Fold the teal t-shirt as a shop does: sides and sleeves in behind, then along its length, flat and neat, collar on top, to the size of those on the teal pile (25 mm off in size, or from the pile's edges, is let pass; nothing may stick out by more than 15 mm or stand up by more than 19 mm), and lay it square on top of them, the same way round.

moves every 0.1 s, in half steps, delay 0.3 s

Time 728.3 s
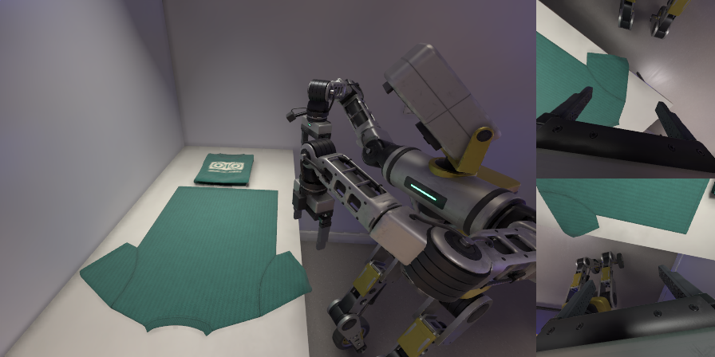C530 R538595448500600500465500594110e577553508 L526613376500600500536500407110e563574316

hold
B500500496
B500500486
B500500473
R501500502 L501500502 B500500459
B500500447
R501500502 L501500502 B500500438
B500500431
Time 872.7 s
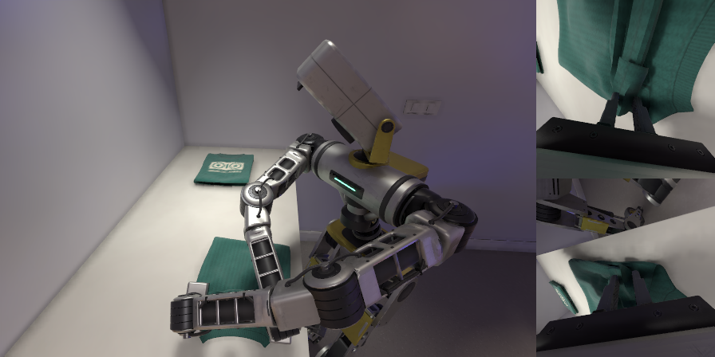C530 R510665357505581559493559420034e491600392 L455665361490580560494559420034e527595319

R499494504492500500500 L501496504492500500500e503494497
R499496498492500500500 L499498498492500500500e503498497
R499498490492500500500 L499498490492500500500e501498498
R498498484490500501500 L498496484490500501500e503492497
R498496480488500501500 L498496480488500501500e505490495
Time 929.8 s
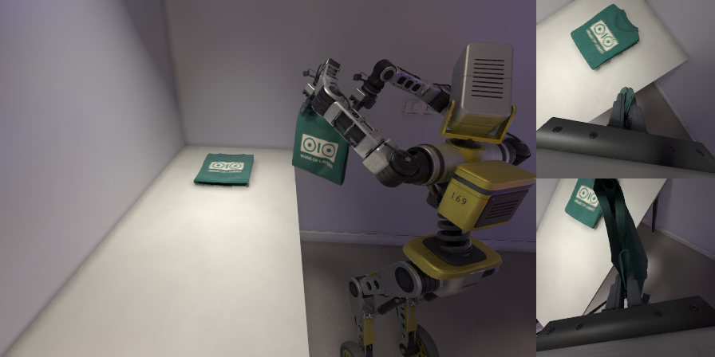C530 R579579505459589521572517567007e667556507 L540582544458588522572517567007e548551464

R498500501 L498502501 B540501532
B546501538
R498500501500498500500 B552502543
B558502548
L498500501 B563503552
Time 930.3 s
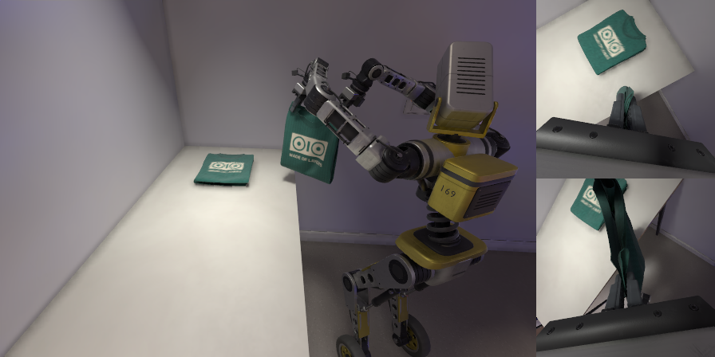C530 R564579514457589517564517575007e652556525 L522582549456588517564517575007e538551470

R498502501 B566503556
L498500499 B569504558
B570504559
B571504560
B571504560
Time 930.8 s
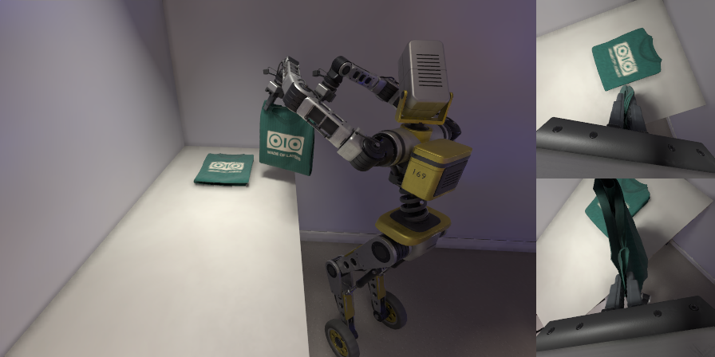C530 R535579527454589508548517586007e620556555 L487582552454588508548517586007e518551478

B570504558
L500500500500498500500 B567504556
B563503553
B559503550
B554502545
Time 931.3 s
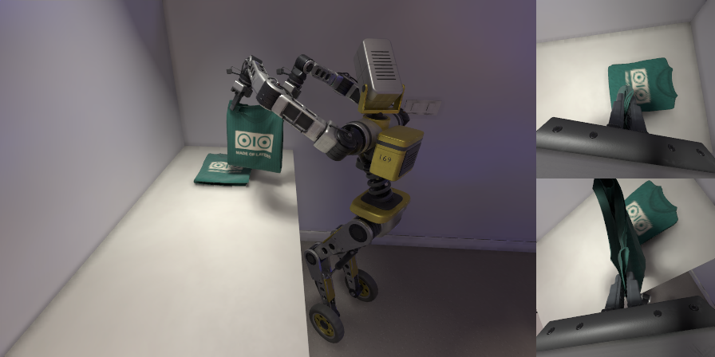C530 R501579535454589498528517595007e577556580 L448582548453588498528517594007e495551483

B548502540
B541501534
L502498499 B534501528
B526500522
B517500515
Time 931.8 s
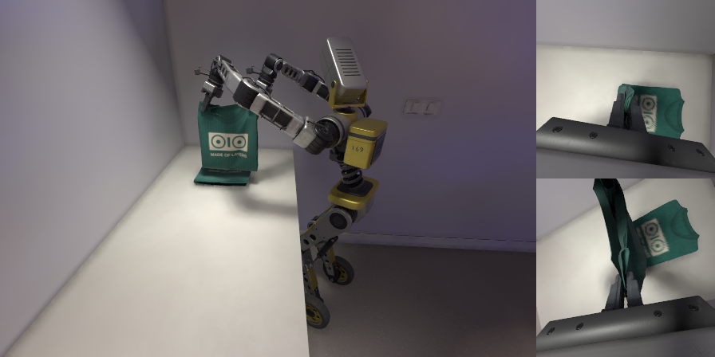C530 R475579535455589490512517598007e543556592 L420582540454588490512517598007e478551483

R502498501 L502498501e503492503 B508500507
hold
hold
hold
R500500500
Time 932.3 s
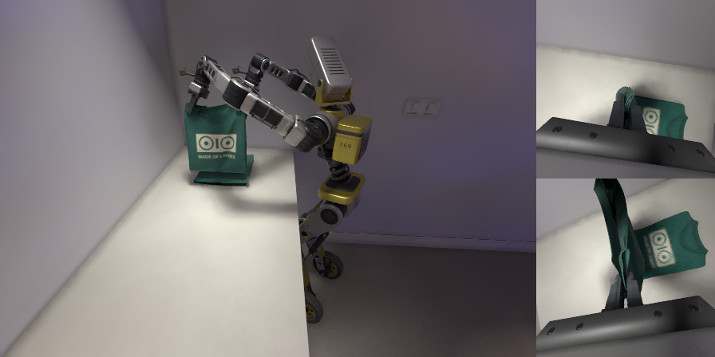C530 R467579534455589488508517598007e532556595 L413582537455588488507517598007e473550483

hold
hold
R500500500
hold
hold
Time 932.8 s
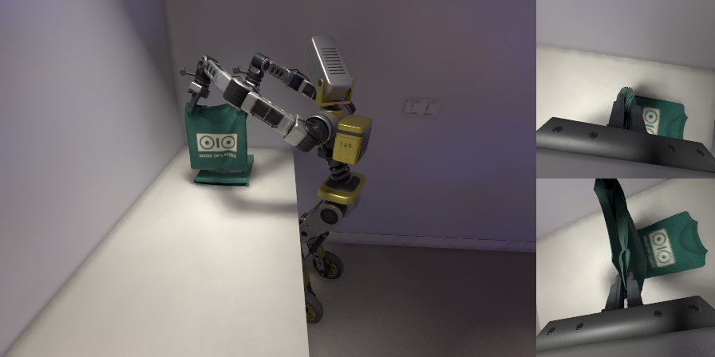C530 R468579534455589488508517598007e533556595 L413582537455588488507517598007e473550483

hold
hold
hold
hold
hold
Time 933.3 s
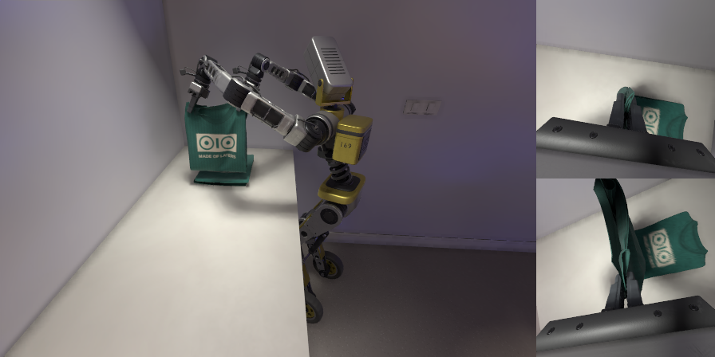C530 R467579534455589488508517598007e533556595 L413582537455588488507517598007e473550483

hold
hold
hold
hold
hold
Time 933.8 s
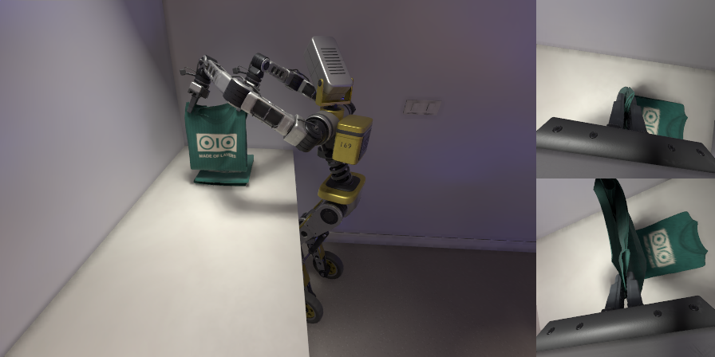C530 R467579534455589488508517598007e533556595 L413582537455588488507517598007e473550483

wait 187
R501500496 L501500496
R500500492499498502500 L499500490498498501500
R501498487 L500502485
R500500485496500501500 L500502484498498501500
R500500484 L499502482
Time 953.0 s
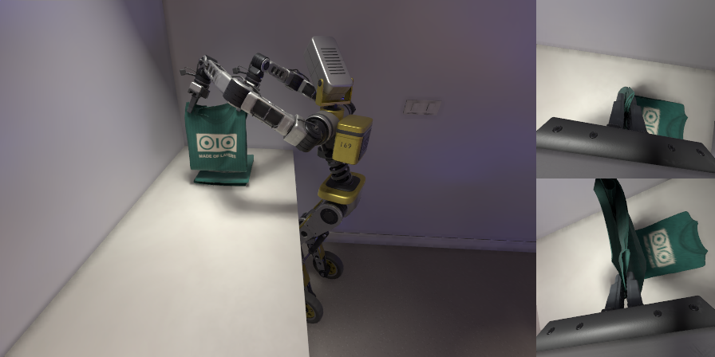C530 R467579534455589488507517598007e532556594 L413582536455588488507517598007e473550482

R500502484498498501500 L500504479496498501500
R501502481498498501500 L500506479
R501504481496498501500 L500504479
R501506481 L500506477496500501500
R501506481496498501500 L500508477
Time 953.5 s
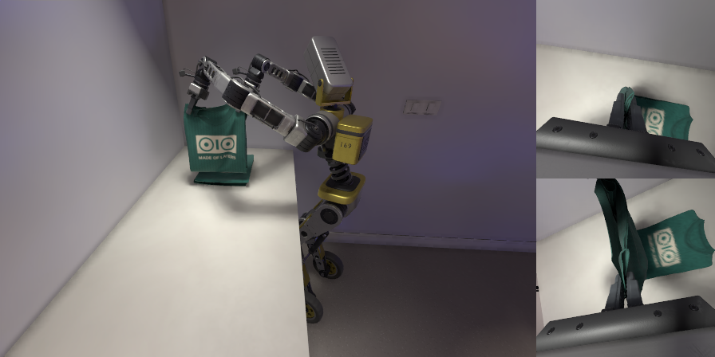C530 R467580529454588485506520598007e532557592 L413583531455588485506520598007e473550478

R501508481496498501500 L500510479496498501500
R501510481496500501500 L500512479497498503500
R500512485496500501500 L500512484
R499512490 L499512490496500501500
R499510496496500501500 L500512494
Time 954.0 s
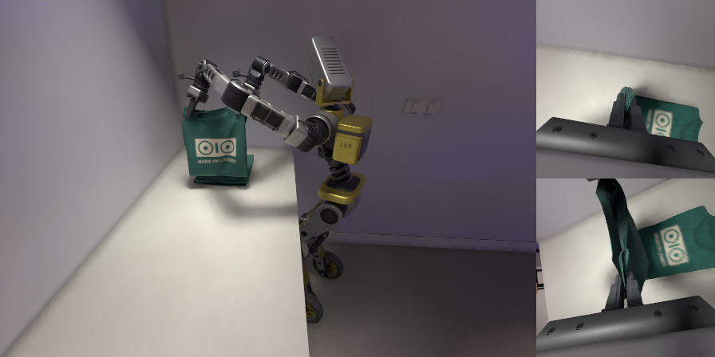C530 R467582524454587482505523597007e530558590 L413586525454587482505523597007e473551473

R501510498 L501512498
R502510499 L499510498498500501500
R499510498 L499510498
R498508501 L499510498
R500508500498498501500 L499508498
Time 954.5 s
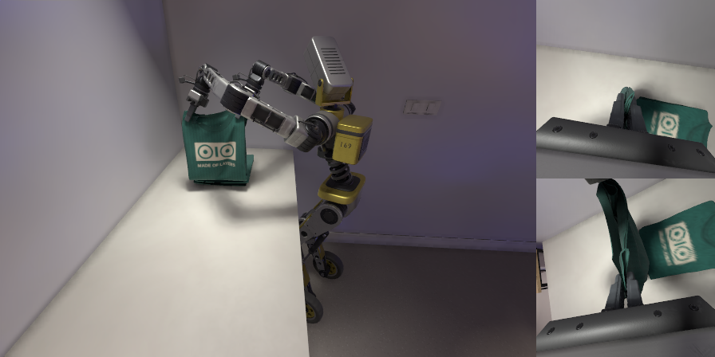C530 R467584522453586480505525597007e530560591 L413589524453586480505525597007e472553471

R502506499 L500506500
R502506499 L500506500
R501506502 L501506502498498501500
R501504504 L501506502
R500504506498500501500 L500506506498500499500
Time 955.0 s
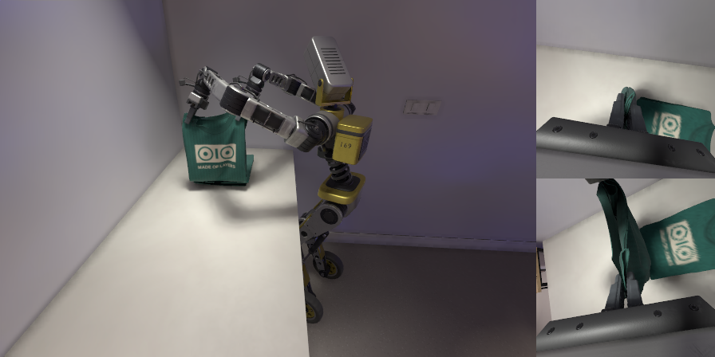C530 R467587522453586479505526596007e529562592 L413591523453586480505525597007e472553471

R500506508 L500506508
R501508510496500499500 L501506510496500501500
R501508512 L501508512
R502510514496500499500 L500510515496500501500e501496518
R500512516496500501500 L499512517496500501500
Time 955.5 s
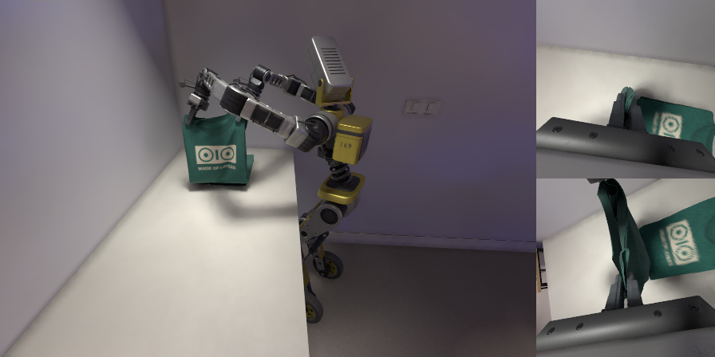C530 R467589524453585478505527596007e530563595 L413593525453586478505527596007e471554473

R500512523494500502500 L500512521494500502500
R501512525494500500500 L500512523494500500500
R501514527494500500500e509512533 L501514527494500500500
R502514529494500500500 L502514529494500500500
R502514531494500500500 L502516529494500502500
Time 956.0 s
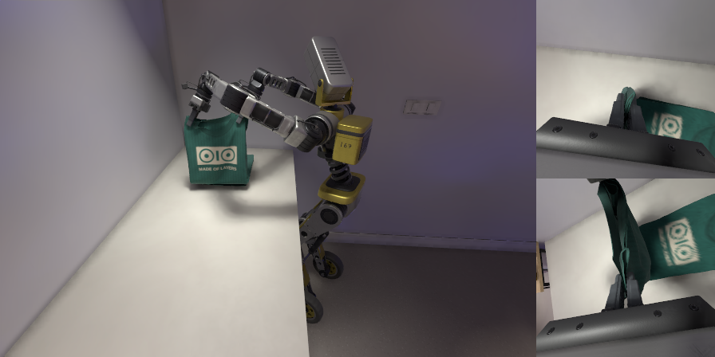C530 R467592529453584474505532595007e531567601 L413596530453584474505532595007e471554480

R502516531494500500500 L502516529494500502500
R502516531494500500500 L500516529494500500500
R500516531494500500500 L500516529494500500500
R500516529494500500500 L502514529494500502500
R501516527494500502500 L501514525494500502500
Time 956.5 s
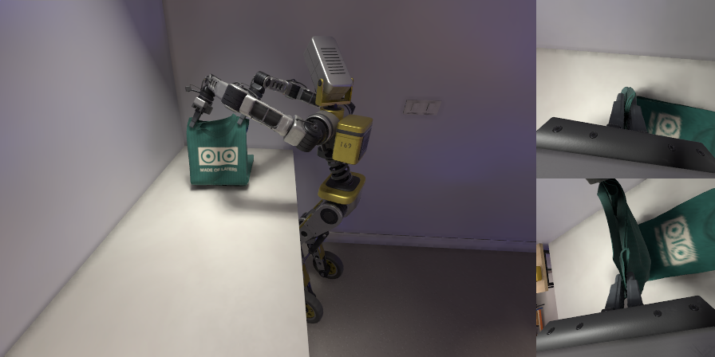C530 R468596536453583470505536593007e534572610 L413600537453583470505536593007e471556489

R502514522494500502500 L500514523494500502500
R502514520 L502514520494500502500
R501512518496498499500 L501512518496500501500
R501512518 L500512516496500499500
R502508514496500501500 L500510515
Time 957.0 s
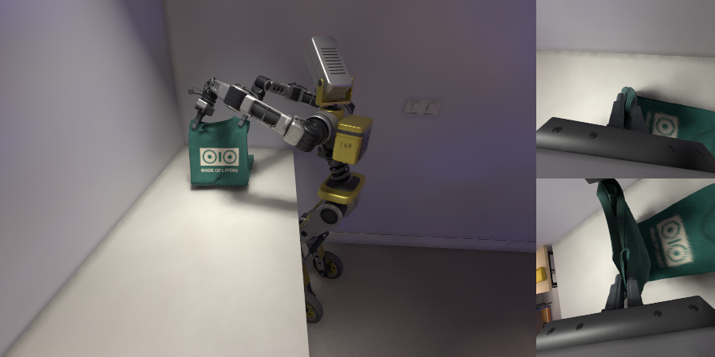C530 R468600544452581466505542591007e537577617 L414604544452581465504542591007e471559498

R501508510 L501508510498500501500
hold
R501500502
L500500500
hold
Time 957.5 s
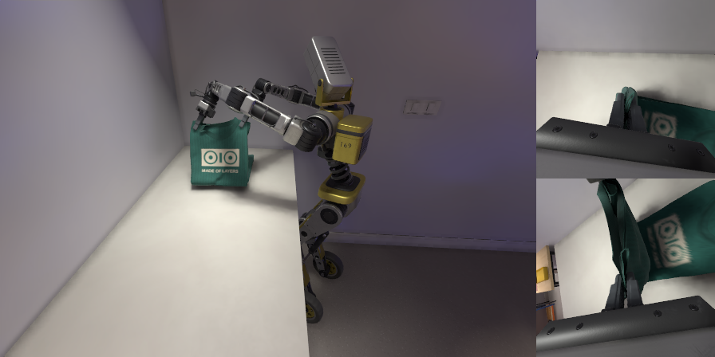C530 R468603547452580463504544590007e539580620 L414607547453580463505544590007e472561503

hold
R500500500
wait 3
R499500498 L499500498 B500500499
R499500496 L498500494 B500500496
B500500493
hold
R499498498500498500500 L499498498
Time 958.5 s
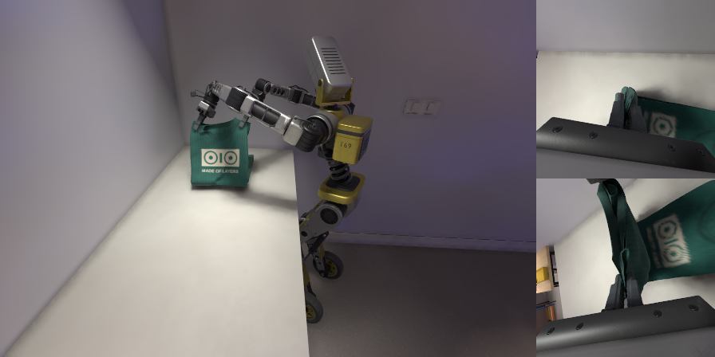C530 R468603548452580464505544590007e539580620 L414607548452580464505544590007e471560503

R498498494 L498500492500498500500
L497500490
R501500498
hold
hold
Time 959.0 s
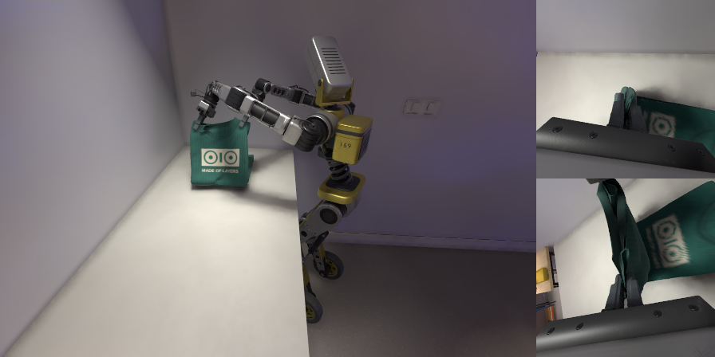C530 R468603548452580464505543590007e539580620 L414607548453580464505544590007e471560503

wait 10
R500500500
hold
hold
hold
hold
hold
R498500501 L498500501 B499500500
R493500504 L493500504 B496500500
R488498508 L488500510 B493500500
R484498511 L485498513 B490500500
R481498514 L481498514 B488500500
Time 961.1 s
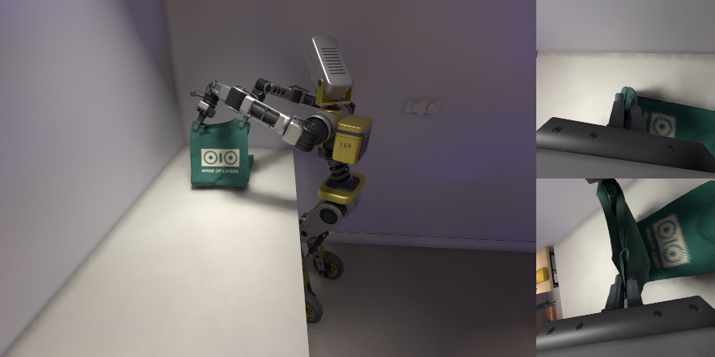C530 R468603548452580464505543590007e540580619 L413607548453580464505544590007e472561503

R480500516 L477500513 B486500500
R479500514 L477500515 B486500500
R479500514 L477500515 B487500500
R481500514 L480500512 B489500500
R484500511 L484500511 B491500500
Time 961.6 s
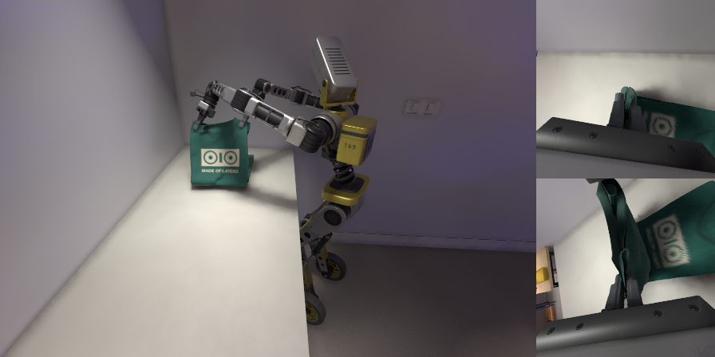C530 R468603548452580464505543590007e544581615 L414607548453580464505544590007e479565507

R490500507 L490498507 B493500500
R495500504 L495500504
R498500499 L497500497 B499500499
R497500497 L497502497 B500500497
R499500496500498500500 L498500492 B500500494
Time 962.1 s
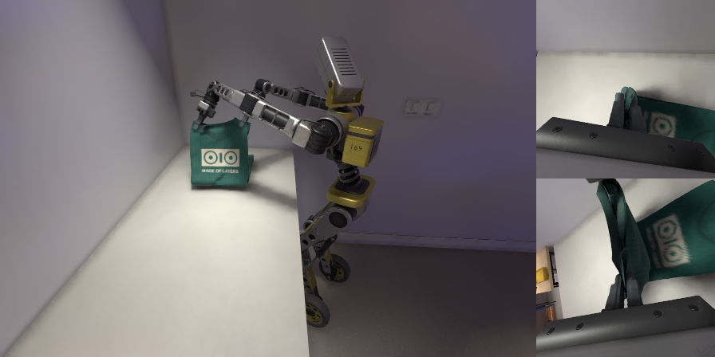C530 R468603548452580464505543590007e547581611 L414606547453580464505544590007e484568511

R500498494 L499498490500498500500 B500500491
R497498490500498500500 L498498484500496500500 B500500488
R496500487500496500500 L497500480500496500500 B500500486
R495500483 L495500474500496500500 B500500484
R493500477498494501500 L493500469500494500500 B500500482
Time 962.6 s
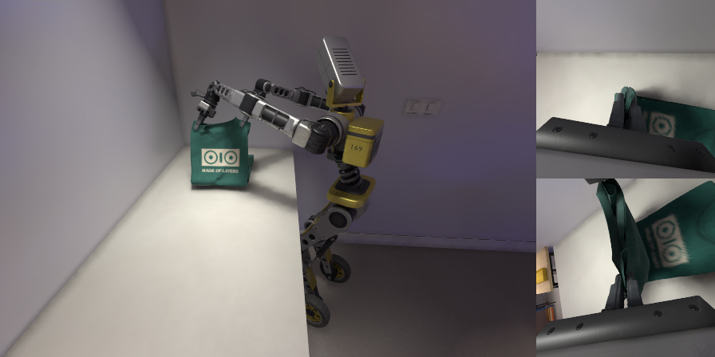C530 R469603549452580465506543590007e549581611 L414607549452580464506544590007e483567511

R493498475500494500500 L492500463498494501500 B500500480
R494500473500494500500 L492500458498494501500 B500500479
R493500469500492500500 L491498455500492500500 B500500478
R490500465500490500500 L490498451500490500500e487488462 B500500477
R490498465500492500500 L490500449500492500500e486486458 B500500476
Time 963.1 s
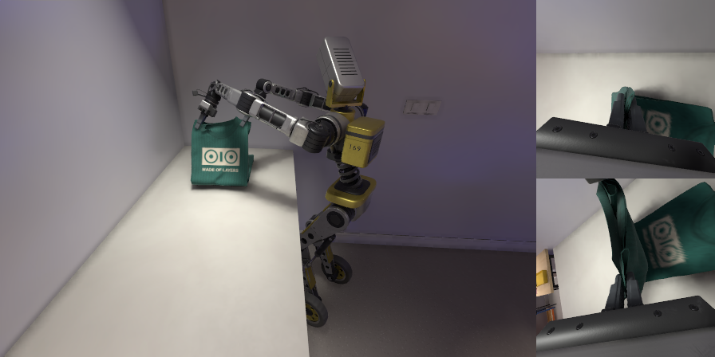C530 R469603551451580466508543590007e552581609 L415607553451580465508544589007e479565511

R490498465498492501500 L489500447500492500500e486488456 B500500476
R490498463498492501500 L489500447500490500500e486492458 B500500477
R488500464500490500500 L489500445500490500500e486494458 B500500478
R488500464501490502500 L487500446500490500500e488494458 B500500480
R490500463501492502500 L489500447498492501500 B500500481
